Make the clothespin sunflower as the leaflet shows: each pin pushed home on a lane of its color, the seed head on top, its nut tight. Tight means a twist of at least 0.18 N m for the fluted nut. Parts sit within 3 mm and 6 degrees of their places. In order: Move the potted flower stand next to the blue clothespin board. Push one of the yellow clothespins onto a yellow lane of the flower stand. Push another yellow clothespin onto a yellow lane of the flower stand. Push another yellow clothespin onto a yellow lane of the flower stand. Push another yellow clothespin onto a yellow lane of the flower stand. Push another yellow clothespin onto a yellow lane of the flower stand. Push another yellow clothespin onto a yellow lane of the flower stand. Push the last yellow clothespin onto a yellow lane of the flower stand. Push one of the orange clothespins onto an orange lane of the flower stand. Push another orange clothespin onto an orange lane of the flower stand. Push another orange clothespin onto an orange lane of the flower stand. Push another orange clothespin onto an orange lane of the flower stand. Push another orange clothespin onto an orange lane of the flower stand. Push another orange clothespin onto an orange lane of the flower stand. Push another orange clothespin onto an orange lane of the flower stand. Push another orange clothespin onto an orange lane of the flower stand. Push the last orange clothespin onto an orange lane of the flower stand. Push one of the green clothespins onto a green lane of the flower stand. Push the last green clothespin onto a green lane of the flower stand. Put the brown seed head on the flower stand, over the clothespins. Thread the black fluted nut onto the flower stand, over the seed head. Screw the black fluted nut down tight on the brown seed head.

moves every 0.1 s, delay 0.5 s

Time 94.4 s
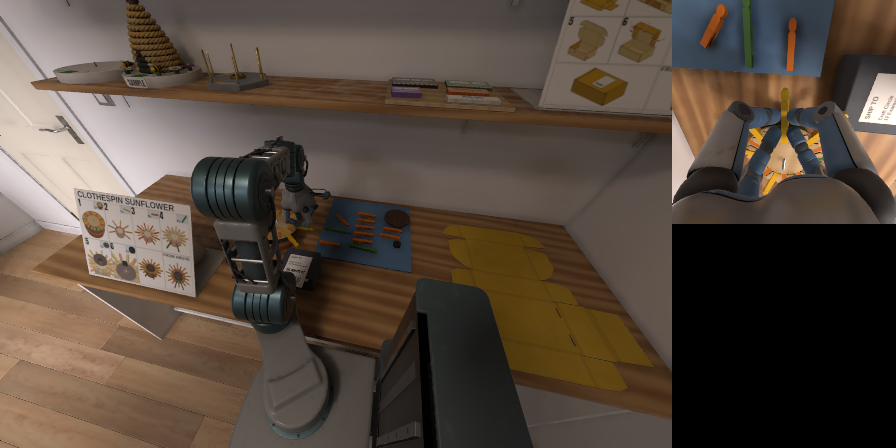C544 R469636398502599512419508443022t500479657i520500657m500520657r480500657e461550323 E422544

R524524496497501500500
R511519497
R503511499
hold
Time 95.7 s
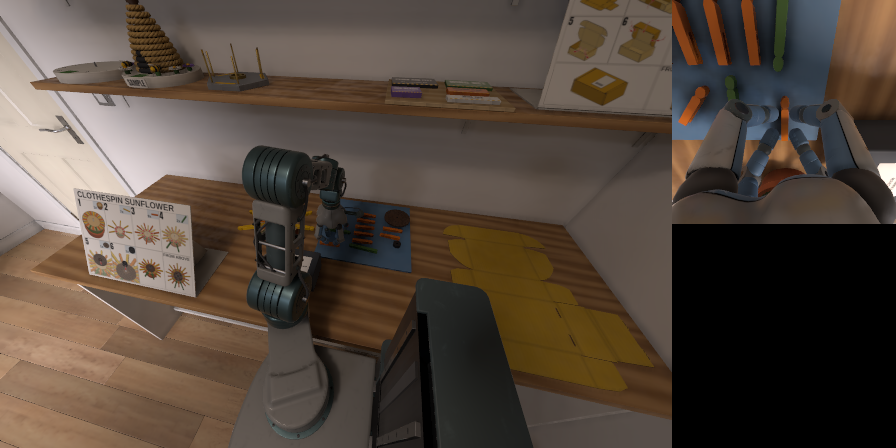C544 R495655394500600500416500446026t500478658i523500658m500523658r477500658e474552336 E422544

Rt500506500i494500500m500495500r506500500
Rt500506500i494500500m500499500r506500500
Ri493500499r501500499
Rt500507496i491500495m500491495r509500495
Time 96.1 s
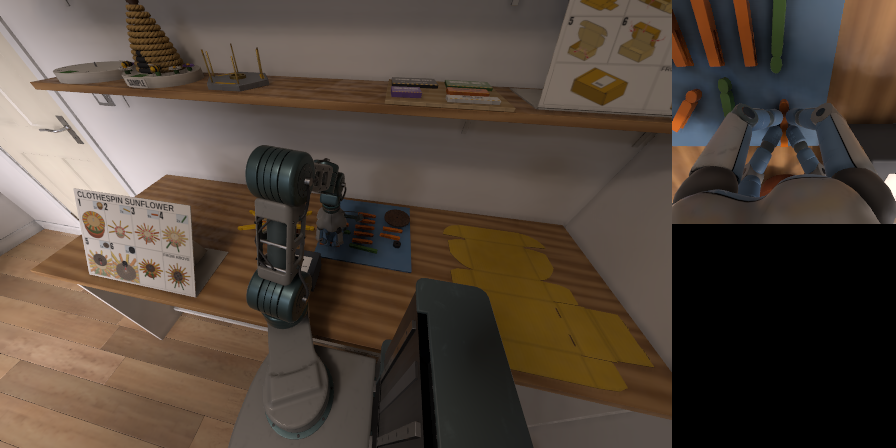C544 R495659394500600500416500446012t500485658i516500658m500516658r484500658e475553337 E422544

Rt500511492i485500490m500484491r515500490
Rt500514490i480500486m500479488r521500487
Rt500514491
Ri480500488r521500488
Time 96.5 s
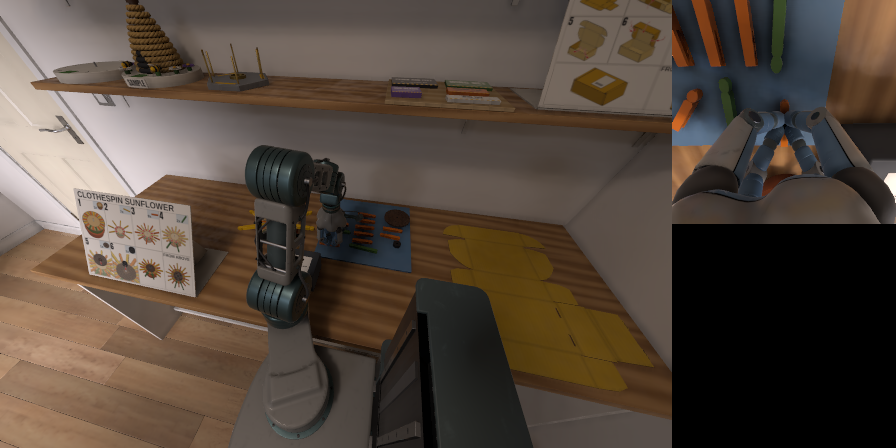C544 R495658394500600500416500446006t500490659i512500659m500514659r487500659e475553337 E422544

hold
R500500500
R500491500
R500479500499501499500t500512493i483500490m500482490r518500490
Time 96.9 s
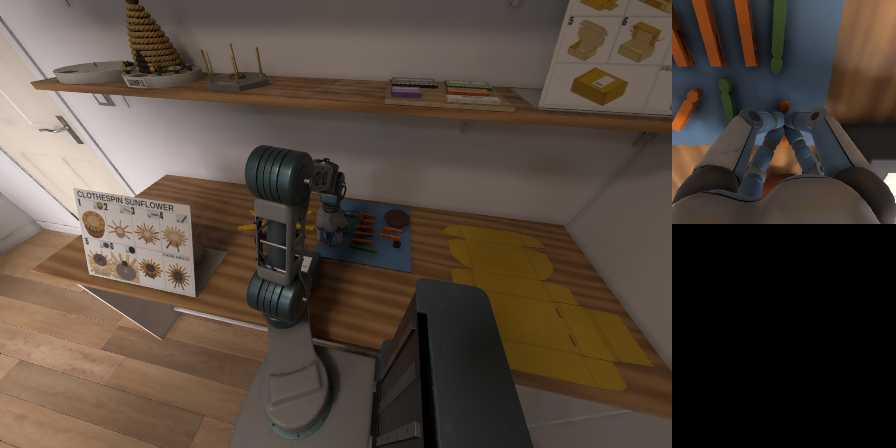C544 R495658394500600500416500446005t500490658i511500658m500514658r487500658e475553337 E422544

R498464499500505500500t500511495i486500492m500484492r516500492
R496454499500509500500t500511494i485500491m500483491r516500491
R492454497500511500500t500512493i483500490m500482490r518500490
R486461495500511501500t500514493i481500489m500480489r520500489
R477477492500510501500t500514492i480500488m500479488r521500488
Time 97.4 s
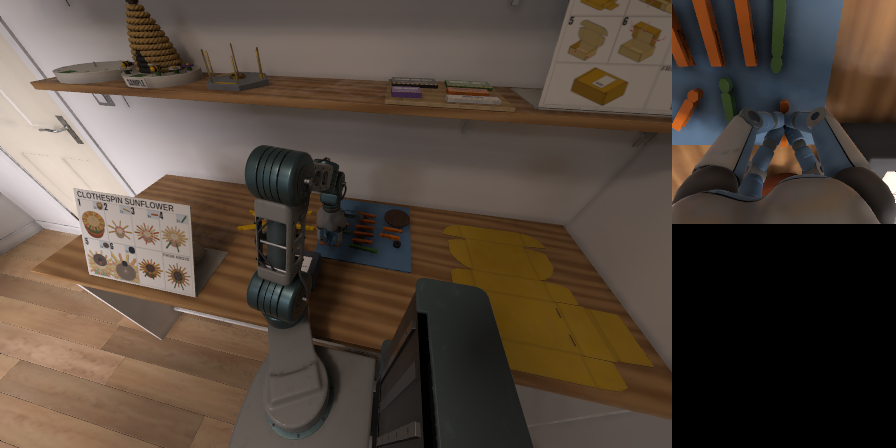C544 R495657394500600500416500446005t500490658i511500658m500514658r487500658e475553336 E422544

R468493489499510501500
R462506487499510501500
R463512487500509501500
R474515491500506501500
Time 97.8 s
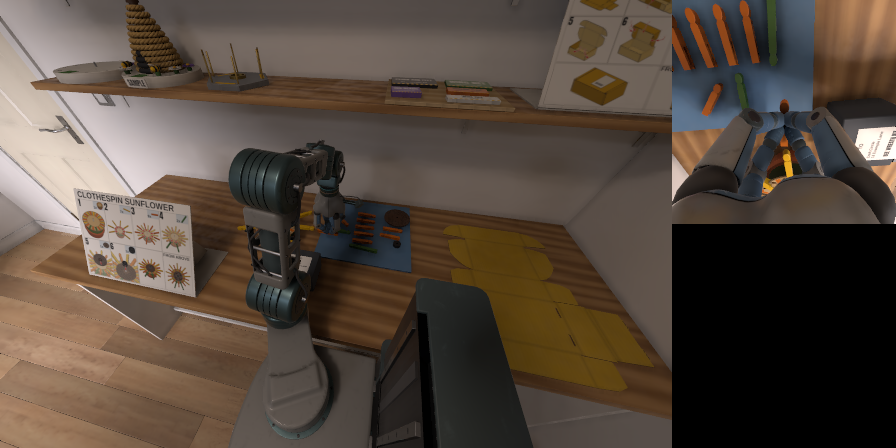C544 R493639393500600501410500456005t500490658i511500658m500514658r487500658e471550328 E422544

R487515495
R497510498t500512493i483500490m500482490r518500490
R499503499500500500500t500511494i486500492m500484492r516500491
hold
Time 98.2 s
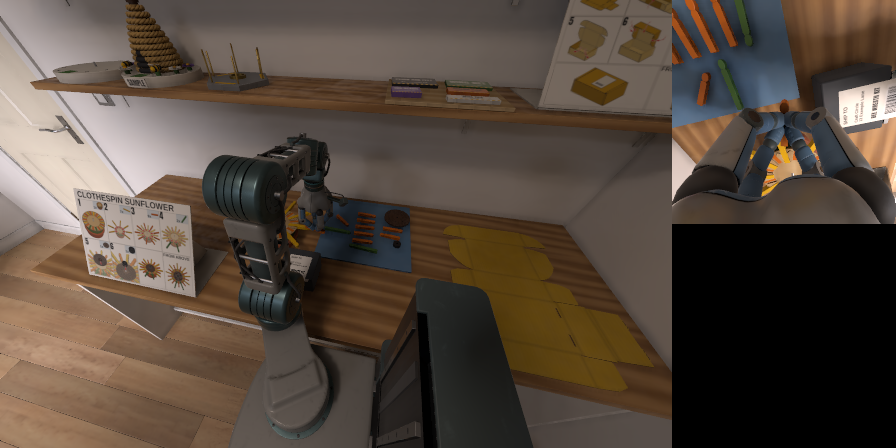C544 R480635389499600500405499470005t500490658i511500658m500514658r487500659e464549321 E422544

hold
R499499501t500510495i487500493m500486492r514500492
R497499502501500501500t500508496i489500494m500488494r512500494
R494500504i490500495m500489494r511500494
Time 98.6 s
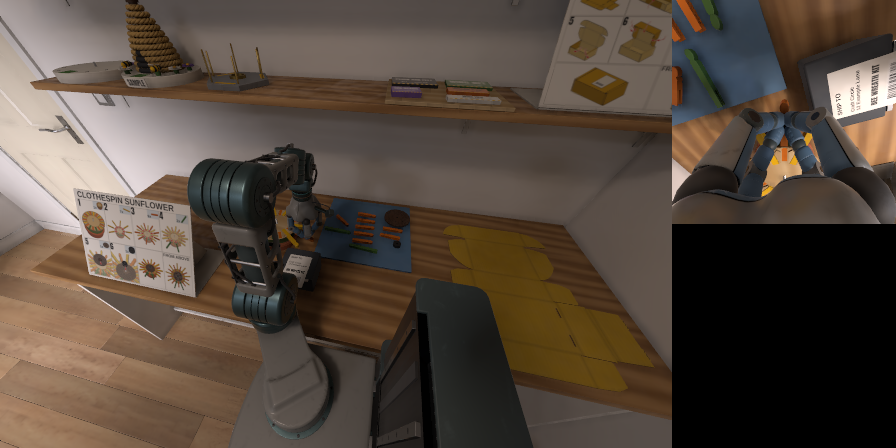C544 R473640386498600500403499475005t500490658i511500658m500514658r487500659e461549319 E422544

R493500504t500507496i491500495m500490495r510500495
R491500505t500506497i492500496m500491496r509500496
R490500506i493500496m500492496r508500496
R488499507
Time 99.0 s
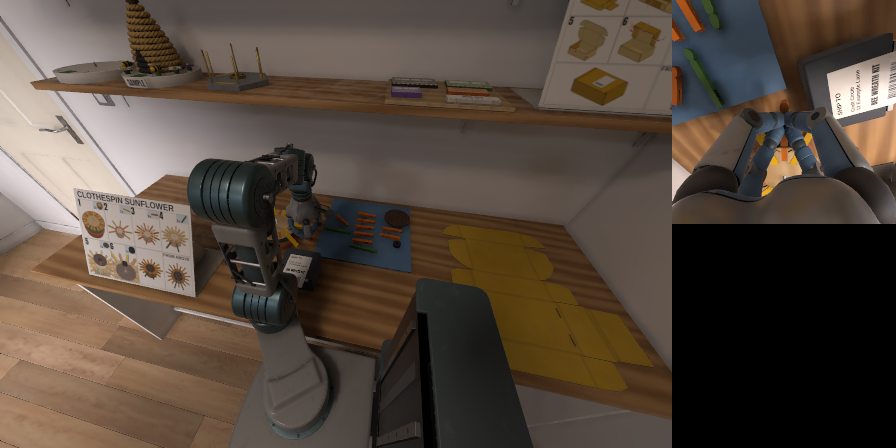C544 R473640386499600501403499475005t500490658i511500658m500514659r487500659e461549319 E422544

R488500507i494500497
R489499507r507500496
R491499505m500493496
R494499503
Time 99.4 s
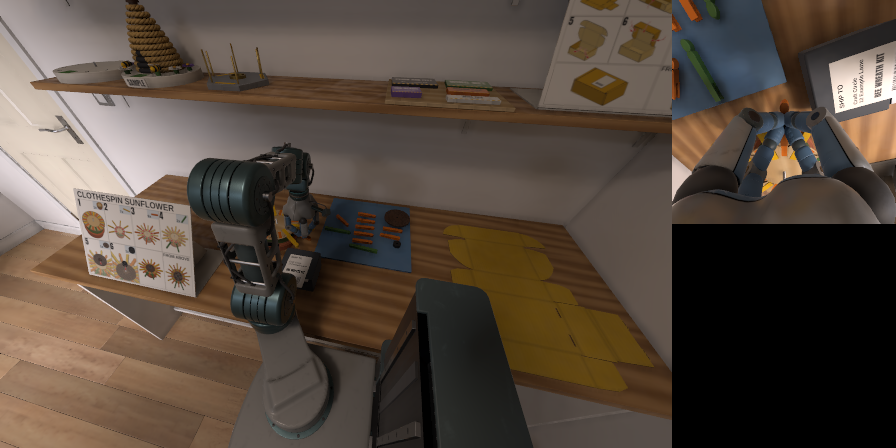C544 R470640388498600501403498475005t500490658i511500658m500514659r487500659e461549320 E422544

R497499502
Ri492500496m500491496r509500496
hold
hold
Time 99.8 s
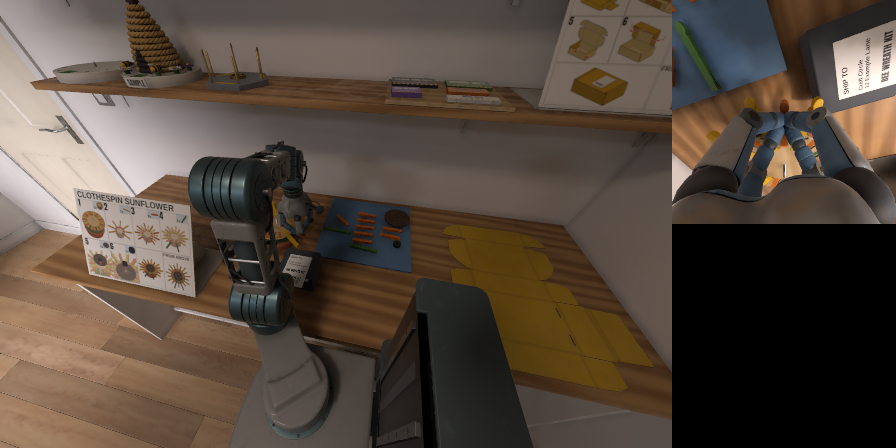C544 R465640391498600501403498475005t500490658i511500658m500514659r487500659e459550323 E422544

Rt500505497i494500496m500493496r507500496
R500497501t500498499i501500499m500499498r500500498
R503490501t500490499i509500499m500507498r492500498
R509484501500499500500t500487500i512500500m500509499r490500499
R526489501500497500500r490500500
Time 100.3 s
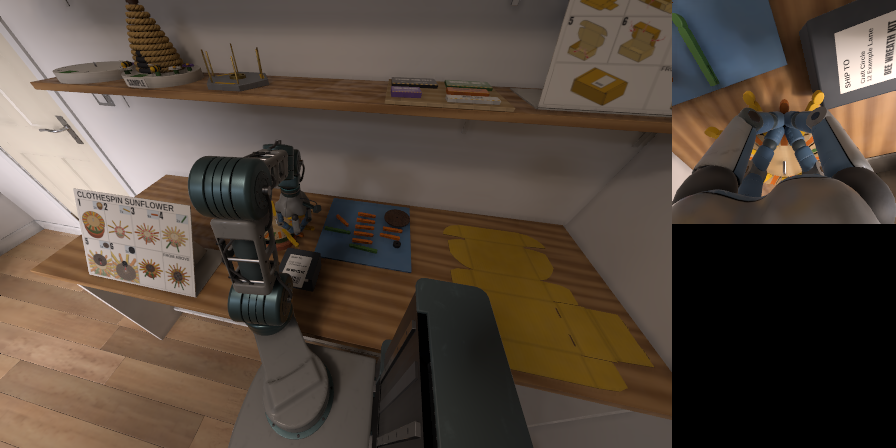C544 R463640392498600501403498475005t500490658i511500658m500514658r487500659e459550323 E422544

R543497503499495500500
R557505505499492499500
R563510505500489499500
R564514505500488499500
R563517505500488499500
